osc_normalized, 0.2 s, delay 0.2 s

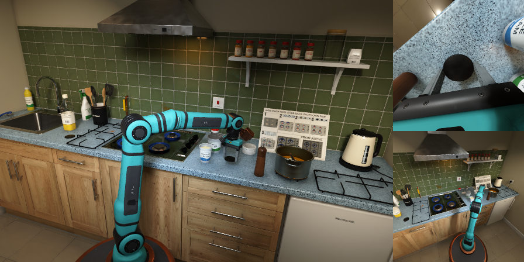R 624 -256 60, 0 1 -100, 0 100 1, 69. Base. Camera -557 -875 720, 75 56 -36, 60 -80 3

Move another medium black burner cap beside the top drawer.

[0.000, 0.007, 0.002, 0.000, 0.000, 0.000, -0.07, 0.000, 0.000, 0.000]
